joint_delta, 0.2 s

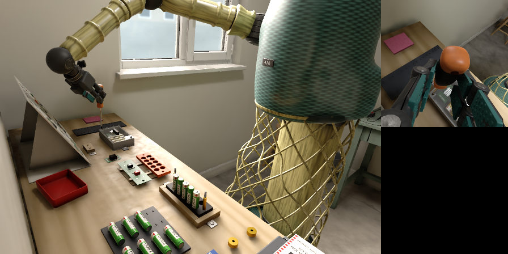R joints 106 22 40 72 -68 -101 -13, 802 -323 200, -48 -54 -70, -75 66 0, 32. Torso joints 750. Base. Camera 872 729 484, -41 -83 -38, -91 42 6

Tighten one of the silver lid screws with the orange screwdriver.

R485496482437591483570468 T499 B500500500
